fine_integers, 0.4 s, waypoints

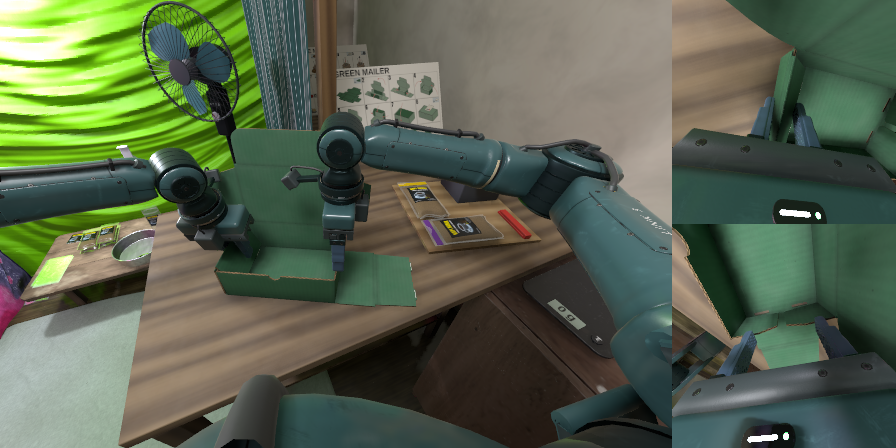R 434 -112 84, 1 0 -100, 95 -32 1, 80. L 505 83 49, 18 -16 -97, -34 -94 9, 26. Base. Head -14 41. Camera 108 -20 436, 73 -19 -66, -25 -97 0
43406,-11171,8371,25474,18193,119,8042,50469,8277,4894,29565,-5029,3108,2640,0,0,0,-2510,7218

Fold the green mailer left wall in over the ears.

43386,-11171,7371,25528,18306,-121,8082,51872,8565,3696,29234,-5012,7629,1211,-1,6,-2,-2504,7215
